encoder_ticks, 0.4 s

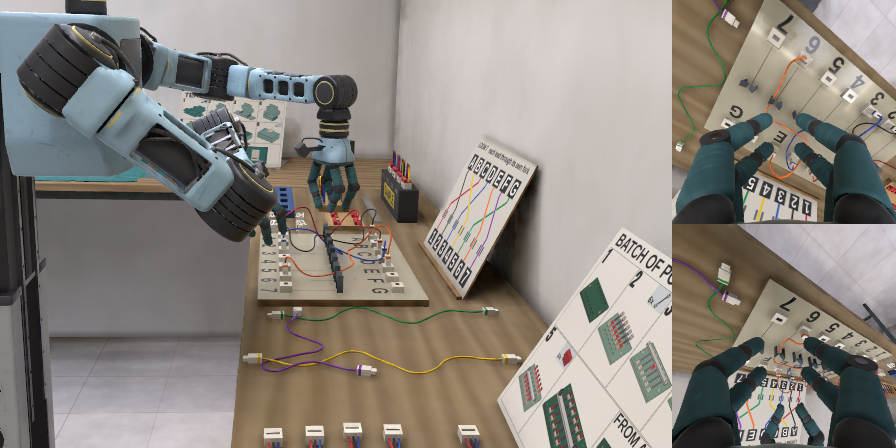R joints 50 -4 -86 104 25 -91 -24, 331 173 145, 40 30 -87, -54 84 4, 40, tips 19 -28 131, 19 28 131, -19 27 131, -19 -28 131. L joints 71 60 -77 104 80 -89 -14, 466 271 176, 0 0 -100, -53 85 0, 23, tips 19 20 131, 19 -20 131, -19 -19 131, -19 20 131. Torso joints 760. Base. Camera 296 -1272 509, 11 97 -24, 99 -11 3
2619,2007,1068,3235,2333,1018,1775,40,19,-28,131,19,28,131,-19,27,131,-19,-28,131,2861,2729,1172,3236,2959,1031,1885,23,19,20,131,19,-20,131,-19,-19,131,-19,20,131,760,0,0,2048

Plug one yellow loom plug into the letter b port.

2619,2007,1068,3234,2333,1019,1775,40,19,-28,131,19,28,131,-19,28,131,-19,-27,131,2861,2729,1172,3236,2959,1032,1884,23,19,20,131,19,-19,131,-19,-19,131,-19,20,131,760,46,-100,2114
